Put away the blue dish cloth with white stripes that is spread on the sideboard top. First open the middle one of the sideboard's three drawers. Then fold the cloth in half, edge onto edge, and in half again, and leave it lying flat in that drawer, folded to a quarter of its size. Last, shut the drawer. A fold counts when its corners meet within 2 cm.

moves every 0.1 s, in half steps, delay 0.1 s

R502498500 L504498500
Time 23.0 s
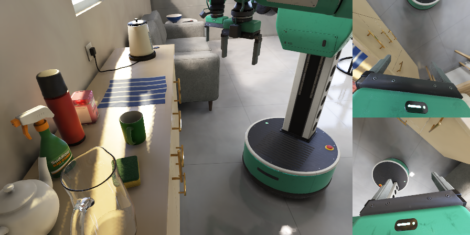C534 R543596559499600500430499571110e556512647 L546578443501600499570499429110e634536415

R502502500 L504502500
R504512500e496516498 L502512500e498516502
R504526500e498532498 L502528500e498532502
R502540500e496544498 L504542500e498544502
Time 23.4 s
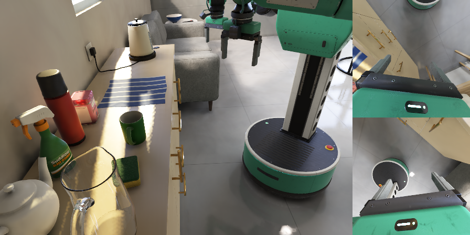C534 R543599559499600500430499571110e555515646 L546581443501600499570499429110e634539415

R502550500e492548497 L504550500e498550500
R504550500e492548497 L502550498e498550500
R502544500e494546497 L502544498e498546502
R502538500e496544498 L502538500e498542502
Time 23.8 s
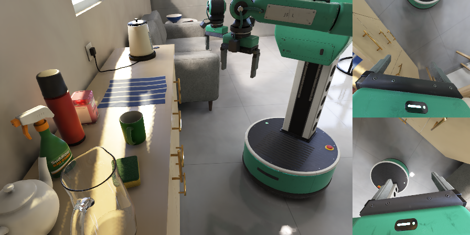C534 R543610559499600500430499571110e555524646 L546592443501600499570499429110e634549415

R502538500e496544498 L504536500e498542502
R504540500e496544498 L504540500e498544502
R502540500e496544500 L502540500e498544502
R502536500e498542500 L502538500e498542502
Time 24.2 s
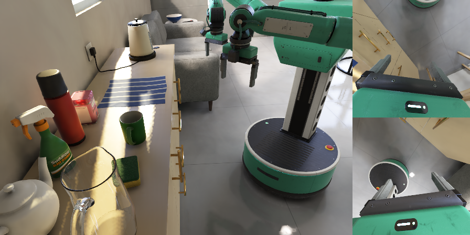C534 R543618559499600500430499571110e555533646 L546601443501600499570499429110e634558415

R502536500e498542500 L502538500e498542502
R502538500e498542500 L504538500e498542502
R502536500e500542500 L504534500e498540502
R502524500e502536500 L502524500e498532504
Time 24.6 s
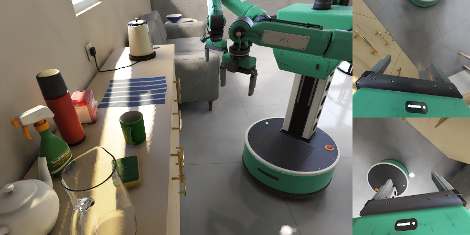C534 R543626559499600500430499571110e555540646 L546608443501600499570499429110e634564415

Re502522500 Le496518502
R504500500
hold
hold
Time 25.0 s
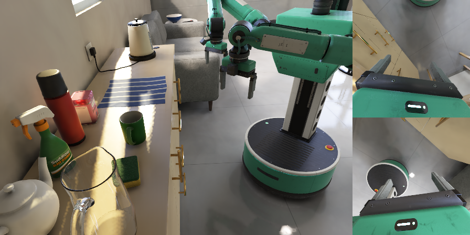C534 R543628559499600500430499571110e556544646 L546610443501600499570499429110e634568415

hold
R493520505500500502500
R487544511502498502500
R476570516502496504500
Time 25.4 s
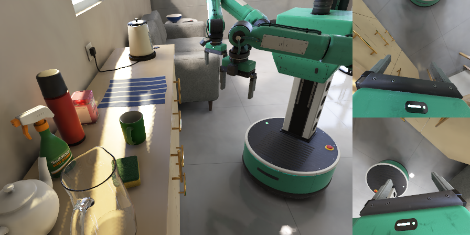C534 R542631559499600500430499571110e555545646 L546610443501600499570499429110e634568415

R470588519501496506500
R472598519501496506500
R478602516503496506493
R485604511503496506500
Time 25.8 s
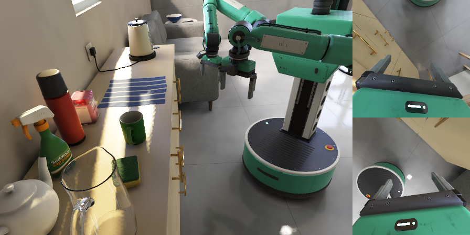C534 R535653564495600502427495569103e546555644 L546610443501600499570499429110e634568415

R491604507501496506494
R496604504501498508500
R500604502501498508494
R500604500501496506500
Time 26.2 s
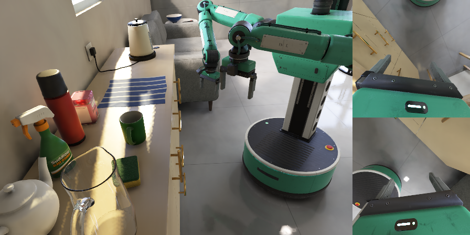C534 R533676565490599503426490567091e539576644 L546610443501600499570499429110e634568415

R500606500503494506494
R498606496503494508500
R497604490503494510493
R490598475504492517500
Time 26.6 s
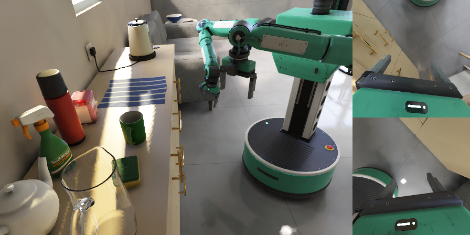C534 R533696564486599505425486564079e540598645 L546610443501600499570499429110e634568415

R482586454508488521494
R476562435512484525500
R473538423511480529496
R470518417511480531500
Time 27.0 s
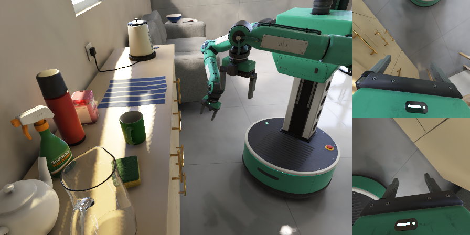C534 R529713554471595510422470555068e546630639 L546610443501600499570499429110e634568415

R470508415511480531496
R470504415511480531500
R470502417511480531496
R470502415513482531500e495550413 L504498500
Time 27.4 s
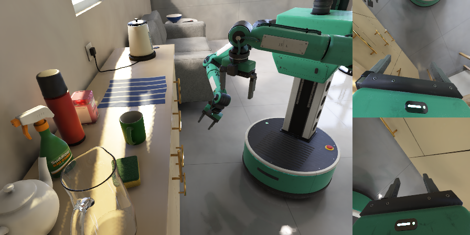C534 R523716536449585512424449540060e548650623 L546610443501600499570499429110e634568415

R470502417513482531495
R472500417511480531500
R474502415511480529496
R474502415511480529500
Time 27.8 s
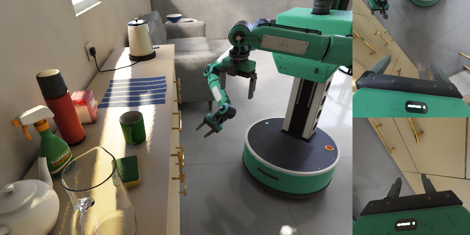C534 R516717518430571511433430525051e547659606 L546610443501600499570499429110e634568415

R472502413511480529496
R471502411511480529500e496514415
R467504410511482529500e496510415
R454510413510484525500e498506415
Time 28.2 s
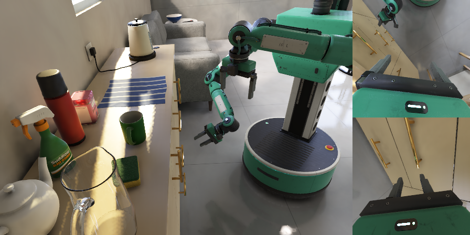C534 R509718497414551505449414508047e547664584 L547610443501600499570499429110e634568415

R446514420508486519500e500502422
R449514443505492513500e500498440
R461512464501496506497
R478506484500498502500
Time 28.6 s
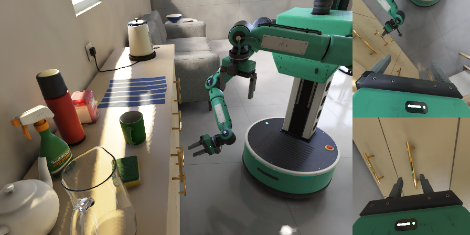C534 R499721485409542502458409501047e547664572 L546610443501600499570499429110e634568415

hold
hold
hold
hold
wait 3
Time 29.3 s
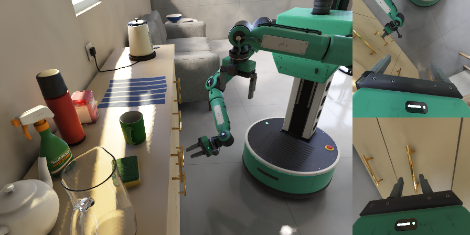C534 R497721484409542501458409500044e547664570 L547610443501600499570499429110e634568415

R502496502
hold
R502496500
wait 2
R486502501
R470508503
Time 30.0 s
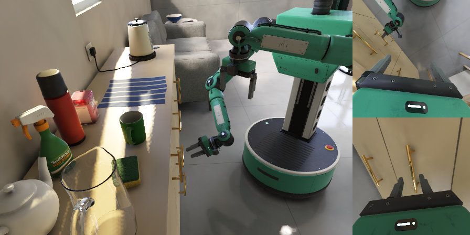C534 R497721484409542501458409500044e546664570 L547610443501600499570499429110e634568415

R457512504
R453514503
R457512504
R468508503
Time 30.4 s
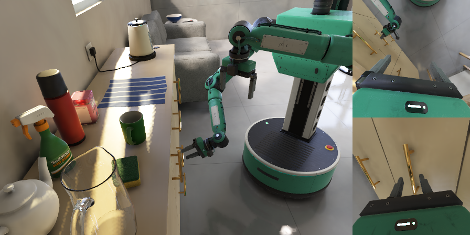C534 R488724485409542501458409500044e545663569 L546610443501600499570499429110e634568415

R484502502
hold
R502498500
R502498500500500500460
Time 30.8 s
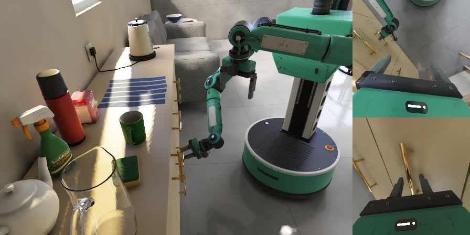C534 R485725485409542501458409500044e545663568 L547610443501600499570499429110e634568415

R502498500500500500460
R502498500500500500464
hold
R500494500
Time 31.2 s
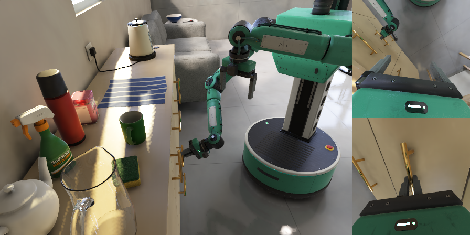C534 R485726485409542501458409500012e545663568 L546610443501600499570499429110e634568415

hold
R504494500
R518494500
R538494500
R572494499
R604494500e521518506
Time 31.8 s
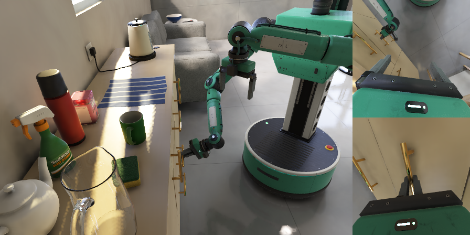C534 R487726485409542501458409500012e546664569 L546611443501600499570499429110e634568415

R623494500 L506496501
R619494500
R613494499
R613494499
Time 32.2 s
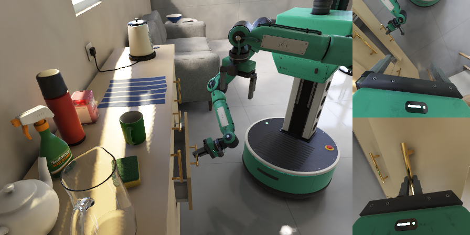C534 R509726485409542501458409500012e552669570 L546610443501600499570499429110e634568415

R617494500
R617494500e537524490
R617494500
R617494500
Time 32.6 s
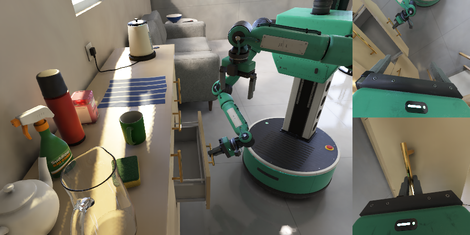C534 R528726484409542501458409500012e558672570 L546610443501600499570499429110e634568415

R617494500
R615494499
R606494501
R597494500
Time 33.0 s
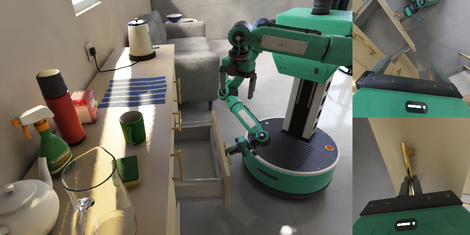C534 R552726484409542501458409500012e569679566 L546610443501600499570499429110e634568415

R570494501e545520496
R544494500e536516504
Re522508504
hold
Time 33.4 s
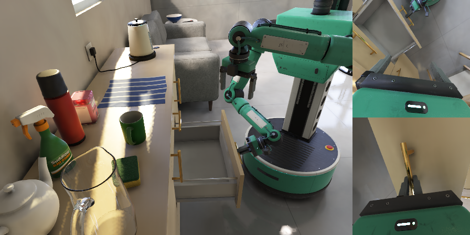C534 R562726484409542501458409500012e576681566 L546610443501600499570499429110e634568415

hold
hold
R508496501500500500523
R506496501e515508508
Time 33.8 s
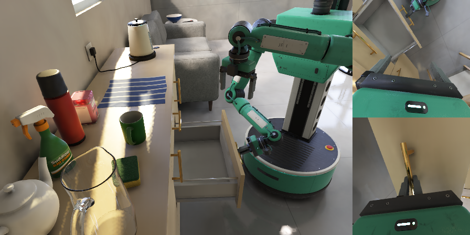C534 R562726484409542501458409500022e576681566 L546610443501600499570499429110e634568415

R522488500e539516516 L500498502498504502500
R540476500500498498500e554520521 L491500505496508502500
R544456498501488494500e549518533 L483502508492516503500
R534440499503478488500e533512548 L473506511487522505500
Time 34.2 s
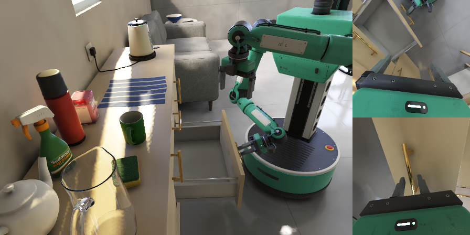C534 R568723484410543500457410499035e583684569 L545611444500600497567498426110e634568416

R520434500506472484500e513504552 L466506515485528507500
R508434499508470483500e486496543 L464504517483532508500
R502438498508468483500 L466504515483534508500
R502438498506468482500 L466506515483534508500
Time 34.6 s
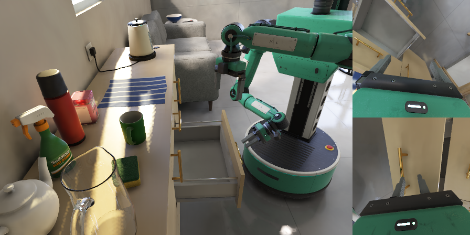C534 R572708484419556482446417483035e584685580 L537612447493599486547491412110e628567421

R502440500506468482500 L467506513483532508500
R504438500506468480500 L466504515481532508500
R502436500508468481500 L469502513481532508500
R498436502508470483500 L469504513483534508500
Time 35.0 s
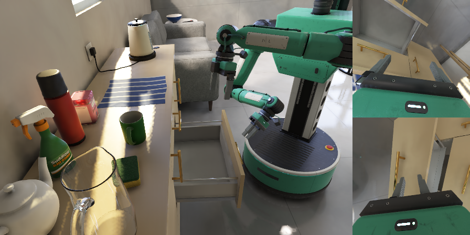C534 R572695484434568468441427466035e575681585 L530614450483596476526481405110e625567425

R483432510508472483500 L469504513483534508500
R466428521508474483504e434466520 L469504513483532508500e491496513
R443430530506482484500 L468502515483532508500
R426440537505490488507 L470502515483534508500
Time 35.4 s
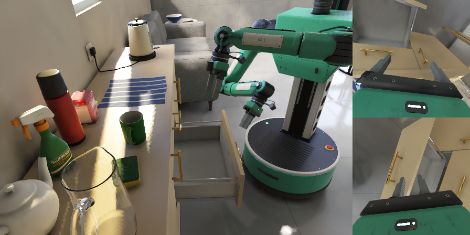C534 R565681487450577461440436452039e563675589 L522615453471591470504470405110e623566428

R417448542507496491500 L471502513483534508500
R413452542507498495500 L471502511483532508500
R411454541507500495500 L471504513483532508500
R411454543505502494505 L470502515483532508500
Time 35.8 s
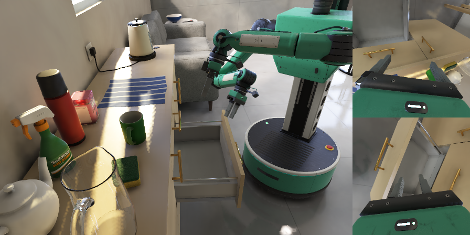C534 R546670496456582463437442448042e551665598 L515616455459585468483458411110e621567430

R411454543505502494500 L470502515483532508500
R413454544505502494504 L470502517483534508500e493504507
R415450546504504496500 L470502517483534508500e495500508
R419446550504508496506 L470500515483532508500
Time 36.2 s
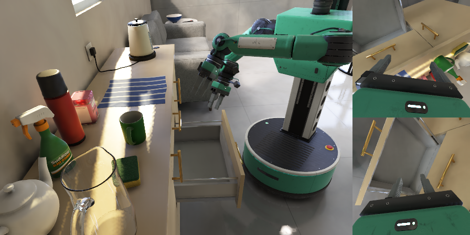C534 R527661506459585466434447447051e542653608 L508617459446579469465446423110e620567431

R424440553504516496500e475460526 L470502515483532508500
R432436558504524496507e480466516 L470502517483532508500
R442432561502530498500e474450522 L468502517483534508500
R452432562502534500507e462420536 L468502519483534508500
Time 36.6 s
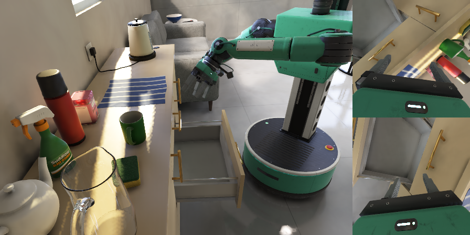C534 R514649516458587474426450455064e539647612 L502618462437573473453437439110e619568432

R460434560502538500500e458402540 L468504519483534508500
R466436557500538500508e466406537 L468504521483532508500
R468438555500538500500e475412534 L466504521483532508500
R466438557500538500506e483414532 L466506521483532508500
